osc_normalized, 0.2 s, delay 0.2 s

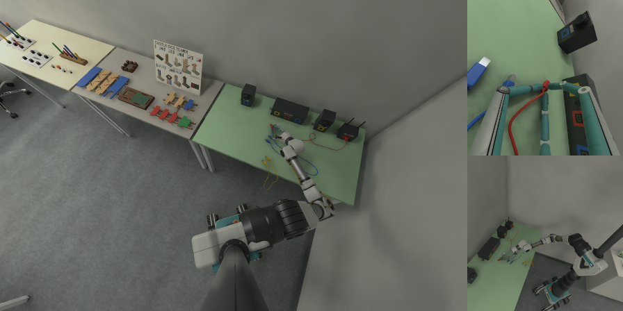R 627 -493 17, 86 8 -50, 34 -82 46, 13, tips 0 -12 199, 12 7 199, -12 7 199. Base. Camera 43 -26 1099, 38 -11 -92, -28 -96 0

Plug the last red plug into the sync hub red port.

[0.000, 0.000, 0.000, 0.000, 0.000, 0.000, 0.83, 0.000, 0.000, 0.000, 0.000, 0.000, 0.000, 0.000, 0.000, 0.000, 0.000, 0.000, 0.000]
